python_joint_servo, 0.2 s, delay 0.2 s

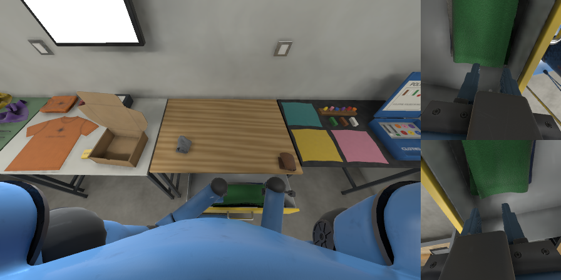R joints 19 -23 116 -10 -88 -107, 284 -330 762, 2 -20 -98, 100 -3 3, 37. L joints -53 -6 102 -2 -95 -36, 281 -38 760, 3 0 -100, -100 -2 -3, 37. Torso joints 688. Base. Head 0 56. Camera 102 0 1601, 56 0 -83, 0 -100 0
right.servo_j([0.339, -0.403, 2.020, -0.181, -1.530, -1.876])
right.gripper.move(0.037)
left.servo_j([-0.919, -0.102, 1.777, -0.027, -1.657, -0.631])
left.gripper.move(0.037)
torso.move(0.688)
base.move(0.000, 0.000, 0.000)
head.move(0.001, 0.977)

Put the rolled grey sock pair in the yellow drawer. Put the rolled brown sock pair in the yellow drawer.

right.servo_j([0.347, -0.380, 2.192, -0.150, -1.640, -1.709])
right.gripper.move(0.056)
left.servo_j([-0.881, -0.133, 1.999, -0.113, -1.763, -0.502])
left.gripper.move(0.056)
